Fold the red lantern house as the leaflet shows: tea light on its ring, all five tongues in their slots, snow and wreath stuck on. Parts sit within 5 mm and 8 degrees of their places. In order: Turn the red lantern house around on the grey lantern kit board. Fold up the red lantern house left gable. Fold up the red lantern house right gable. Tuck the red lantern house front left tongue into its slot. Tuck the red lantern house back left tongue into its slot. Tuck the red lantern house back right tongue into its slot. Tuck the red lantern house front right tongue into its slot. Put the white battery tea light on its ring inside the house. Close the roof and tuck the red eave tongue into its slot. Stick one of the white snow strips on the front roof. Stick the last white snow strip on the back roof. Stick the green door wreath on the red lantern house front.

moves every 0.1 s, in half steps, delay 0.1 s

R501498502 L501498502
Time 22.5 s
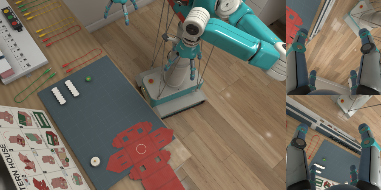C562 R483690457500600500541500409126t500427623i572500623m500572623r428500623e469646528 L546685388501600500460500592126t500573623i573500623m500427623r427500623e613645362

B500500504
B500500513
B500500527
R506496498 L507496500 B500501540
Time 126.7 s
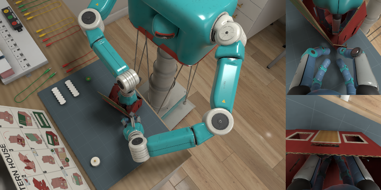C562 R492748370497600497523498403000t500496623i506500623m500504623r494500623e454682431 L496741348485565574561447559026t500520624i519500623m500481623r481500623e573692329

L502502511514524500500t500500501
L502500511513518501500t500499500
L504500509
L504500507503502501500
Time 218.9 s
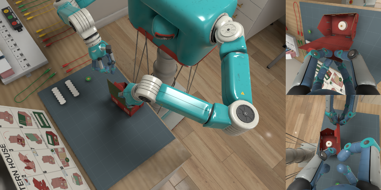C562 R476693382547576455412546486006t500500623i519500591m500519591r481500591e423688462 L493704359467588533594533508015t500514622i514500622m500486623r486500623e580666323

R479498538493500493500 L498486504490500492500m500498501
R479498538493500493500 L492478510485500484500
R482498531e486510540 L489472512480500480500
R488498522498500497500 L492474510480500480500
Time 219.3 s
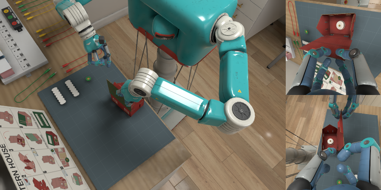C562 R472693388550572452414549484006t500500623i519500591m500519591r481500591e421692469 L492701360474593526597526505019t500516623i516500624m500484623r484500623e576663323

R496496512 L497482507487500487500
R501496504499498498500
hold
R503498501500500500500
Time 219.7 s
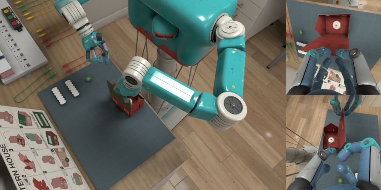C562 R471693390552571451415550483006t500500623i519500591m500519591r481500591e419692473 L491699361481597518598518504019t500516623i516500624m500484623r484500623e568658325

R501498502
R501500502498498501500 Lt500496500i495500500m500505500r504500500
R502512506487490506500 L501498497500498500500t500495500i494500500m500506500r505500500
R504526509474480512500 L500498493t500495500i494500500m500506500r505500500
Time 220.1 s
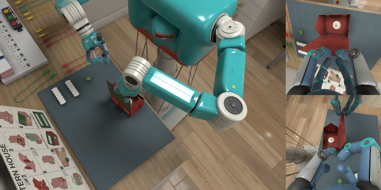C562 R471694391552570450415548479006t500500623i519500591m500519591r481500591e420694474 L491699360481597518598518504013t500513623i513500624m500487624r486500623e568658325

R502538513462470518500 L501498494t500495500i493500499m500506499r505500500
R503548515454462521500 Lt500495500i493500499m500506499r505500500
R504552517451458523500 Lt500495500i494500500m500506500r506500500
R504554517450458526500 Lt500495500i494500500m500501500r506500500
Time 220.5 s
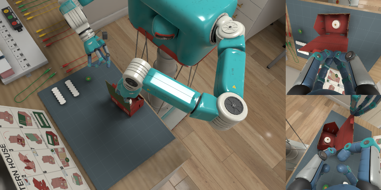C562 R472704393556560443420524445006t500500623i519500591m500519591r481500591e422705485 L491699359481597518598518505004t500508624i508500624m500491624r491500624e569658324

R504554517449458524500 Lt500498499i496500498m500504498r503500498
R504552517449458524500 Lt500496497i493500495m500507495r506500496
R504552517449458524500 Li493500495m500508496
R506552516452460525500 Lt500495498i492500496m500508497r507500497
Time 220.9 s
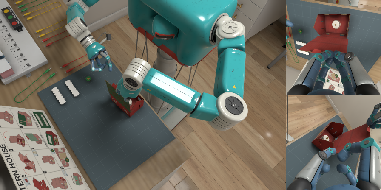C562 R472714396563550441436490424006t500500623i519500591m500519591r481500591e426712493 L491699359481597518598518505002t500507623i507500624m500492623r493500623e569658324

R511554517455470523500 Lt500495498
R520554520461484521500
R532552522477514515500 Lm500507496
R543548522493542507500e551540569
